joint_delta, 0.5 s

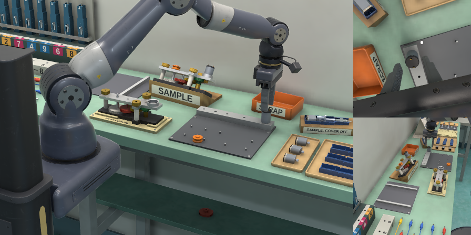R joints 41 57 51 0 72 49, 516 -394 79, 0 -1 -100, -100 0 0, 42. Torso joints 561. Base. Camera -1055 -851 782, 82 39 -42, 44 -90 1

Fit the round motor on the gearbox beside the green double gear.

R499522511500468501500 B500500500
